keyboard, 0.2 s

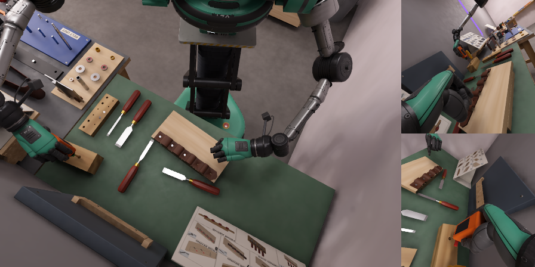R -399 717 199, 4 100 -1, 71 -3 -70, 35, tips 10 20 124, 22 68 128, 3 71 130, -12 50 121, -28 53 109. L 82 804 219, -50 86 0, 86 50 1, 0, tips 21 -44 81, 18 -48 125, 6 -44 74, -10 -40 66, -22 -39 60. Base. Camera 1732, 3 94 33, 100 -4 0

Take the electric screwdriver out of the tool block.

R> a1 f21 x15
